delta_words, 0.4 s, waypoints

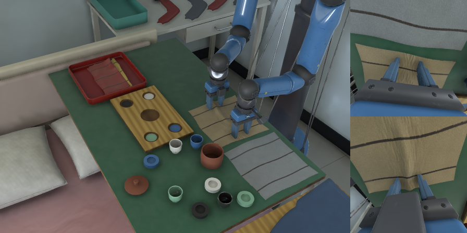R 195 1083 1276, 0 100 0, -88 0 -47, 47. L 286 1083 1100, 0 100 0, -89 0 -46, 47. Base. Camera 1097, 1 67 74, 100 -2 0

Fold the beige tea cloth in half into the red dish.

R left 1 down 3 close 13 L down 3 tipaway 0 close 13 B500500500
